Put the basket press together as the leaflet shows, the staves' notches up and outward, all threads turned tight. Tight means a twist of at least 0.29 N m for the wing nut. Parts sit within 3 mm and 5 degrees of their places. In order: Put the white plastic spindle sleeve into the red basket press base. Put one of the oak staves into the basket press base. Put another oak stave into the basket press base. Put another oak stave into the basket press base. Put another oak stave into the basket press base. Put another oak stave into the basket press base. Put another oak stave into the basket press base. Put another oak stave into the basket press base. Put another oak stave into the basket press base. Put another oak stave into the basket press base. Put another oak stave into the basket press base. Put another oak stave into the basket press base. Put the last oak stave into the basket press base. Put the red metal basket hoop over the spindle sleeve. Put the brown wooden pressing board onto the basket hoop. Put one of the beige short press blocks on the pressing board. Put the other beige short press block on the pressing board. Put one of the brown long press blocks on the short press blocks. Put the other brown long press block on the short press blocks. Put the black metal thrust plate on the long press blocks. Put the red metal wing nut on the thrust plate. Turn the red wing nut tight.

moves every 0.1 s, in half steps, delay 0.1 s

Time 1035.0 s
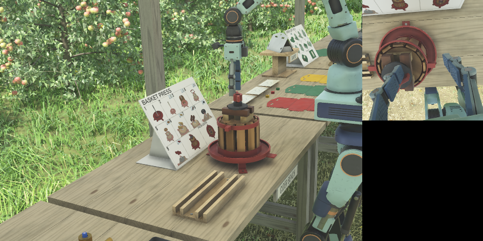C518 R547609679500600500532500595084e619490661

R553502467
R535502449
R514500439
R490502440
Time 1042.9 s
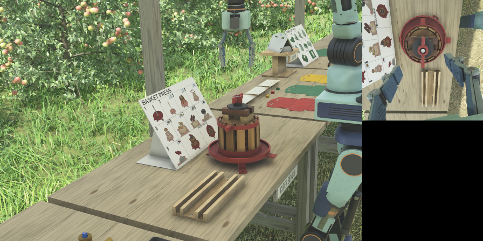C518 R546579659499600500596501474090e632487659

done
